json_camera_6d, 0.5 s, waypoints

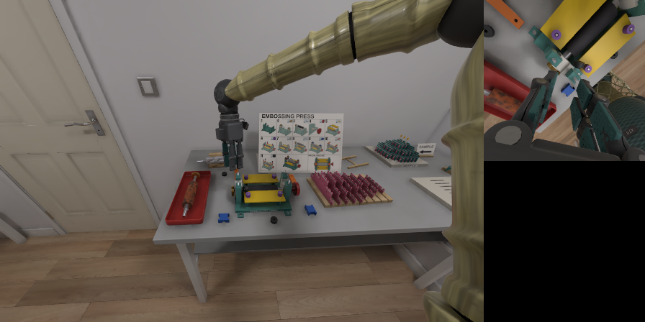R -32 7 587, 5 93 35, 50 28 -82, 32. Base. Camera 510, 0 -83 -55
{"arm": {"position": [-0.032, 0.007, 0.587], "rotation": [0.862, -0.220, 0.457, 0.505, 0.279, -0.817], "gripper": 0.032}, "base": [0.000, 0.000, 0.000]}

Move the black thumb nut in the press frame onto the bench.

{"arm": {"position": [0.028, 0.039, 0.603], "rotation": [0.967, -0.140, 0.211, 0.242, 0.256, -0.936], "gripper": 0.032}, "base": [0.000, 0.000, 0.000]}
